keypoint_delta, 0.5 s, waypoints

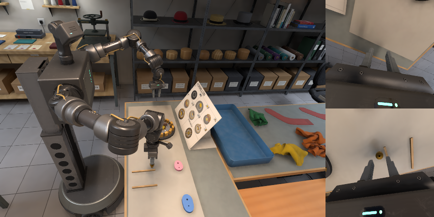R -2 818 606, 0 100 0, 5 0 -100, 35. L 3 777 1168, 0 100 0, -93 0 -37, 35. Base. Camera 904, 4 61 79, 100 -7 0

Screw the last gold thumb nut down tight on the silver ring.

R500530501501501499502501499 L500501500 B500500500
